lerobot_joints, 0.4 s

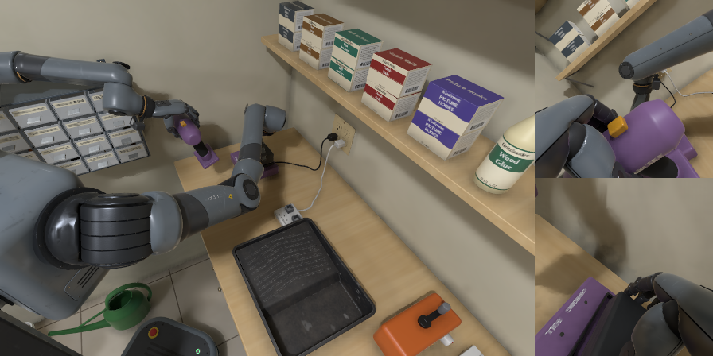R joints 50 27 -23 56 59 -66 -31, 732 -201 1002, -3 -1 -100, 71 70 -3, 96, tips 17 -14 120, 30 112 120, 6 112 123, -19 114 117. L joints 88 61 -81 111 -125 37 -127, 554 -36 1176, 27 -21 -94, -74 58 -34, 36, tips 17 -15 123, 25 -68 125, 6 -68 124, -15 -72 121. Torso joints 800. Camera -74 -513 1712, 67 22 -71, 32 -95 1
{"right_j1.pos": 49.5, "right_j2.pos": 26.5, "right_j3.pos": -22.9, "right_j4.pos": 56.2, "right_j5.pos": 58.5, "right_j6.pos": -66.0, "right_j7.pos": -31.4, "right_grip.pos": 100, "right_thumb_x.pos": 17.1, "right_thumb_y.pos": -14.4, "right_thumb_z.pos": 120.4, "right_index_x.pos": 29.7, "right_index_y.pos": 112.1, "right_index_z.pos": 119.9, "right_middle_x.pos": 5.6, "right_middle_y.pos": 112.2, "right_middle_z.pos": 122.5, "right_ring_x.pos": -18.7, "right_ring_y.pos": 113.6, "right_ring_z.pos": 116.8, "left_j1.pos": 87.6, "left_j2.pos": 61.2, "left_j3.pos": -80.7, "left_j4.pos": 111.3, "left_j5.pos": -125.2, "left_j6.pos": 36.8, "left_j7.pos": -126.6, "left_grip.pos": 37, "left_thumb_x.pos": 17.3, "left_thumb_y.pos": -15.2, "left_thumb_z.pos": 122.9, "left_index_x.pos": 25.4, "left_index_y.pos": -67.6, "left_index_z.pos": 124.7, "left_middle_x.pos": 5.6, "left_middle_y.pos": -67.6, "left_middle_z.pos": 124.3, "left_ring_x.pos": -14.8, "left_ring_y.pos": -71.8, "left_ring_z.pos": 120.8, "t1.pos": 800.1}

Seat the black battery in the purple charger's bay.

{"right_j1.pos": 51.0, "right_j2.pos": 25.5, "right_j3.pos": -23.4, "right_j4.pos": 54.0, "right_j5.pos": 58.3, "right_j6.pos": -64.9, "right_j7.pos": -32.0, "right_grip.pos": 99, "right_thumb_x.pos": 18.2, "right_thumb_y.pos": 10.8, "right_thumb_z.pos": 124.2, "right_index_x.pos": 29.8, "right_index_y.pos": 96.2, "right_index_z.pos": 125.0, "right_middle_x.pos": 5.6, "right_middle_y.pos": 99.5, "right_middle_z.pos": 124.5, "right_ring_x.pos": -18.7, "right_ring_y.pos": 108.4, "right_ring_z.pos": 119.1, "left_j1.pos": 87.8, "left_j2.pos": 61.6, "left_j3.pos": -80.6, "left_j4.pos": 111.8, "left_j5.pos": -125.0, "left_j6.pos": 36.9, "left_j7.pos": -126.5, "left_grip.pos": 22, "left_thumb_x.pos": 19.5, "left_thumb_y.pos": -43.7, "left_thumb_z.pos": 117.1, "left_index_x.pos": 23.6, "left_index_y.pos": -48.0, "left_index_z.pos": 118.2, "left_middle_x.pos": 5.6, "left_middle_y.pos": -56.0, "left_middle_z.pos": 118.7, "left_ring_x.pos": -15.8, "left_ring_y.pos": -69.1, "left_ring_z.pos": 120.2, "t1.pos": 800.5}
